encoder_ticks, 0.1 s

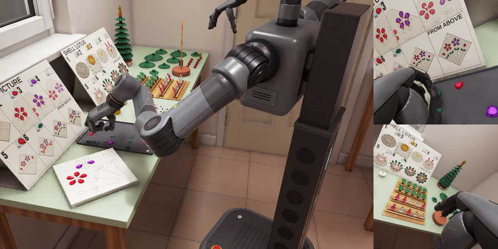R joints 69 131 -55 130 -71 56 -155, 418 -299 1096, 0 1 -100, 100 0 0, 96, tips 17 -13 122, 29 106 123, 6 107 125, -18 107 121. L joints 22 58 -41 110 21 -84 96, 575 316 806, 5 -6 -100, -69 -73 1, 10, tips 17 -28 107, 26 -65 109, 6 -44 75, -13 -40 66. Torso joints 602. Camera -252 1021 1455, 46 -73 -50, -83 -55 3
2830,3542,1421,3523,1235,2685,279,96,17,-13,122,29,106,123,6,107,125,-18,107,121,2302,2711,1583,3305,2286,1092,3144,10,17,-28,107,26,-65,109,6,-44,75,-13,-40,66,602

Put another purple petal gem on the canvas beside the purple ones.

2831,3542,1421,3522,1237,2686,278,96,17,-13,122,29,106,124,6,107,125,-18,107,121,2378,2598,1525,3232,2246,1004,3214,11,17,-28,107,25,-66,109,6,-44,75,-13,-40,67,601
